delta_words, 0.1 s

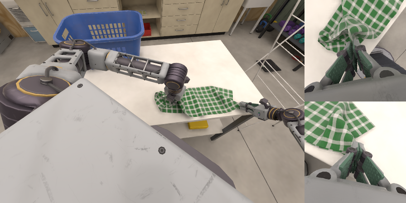R 572 662 382, -29 67 68, 92 1 38, 0. L 117 550 356, 14 97 19, 84 -1 -54, 3. Camera 693, 0 85 53, 100 0 0

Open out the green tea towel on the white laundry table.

R down 3 tipaway 0 L left 35 up 10 away 8 tipnear 2 cw 1 open 3
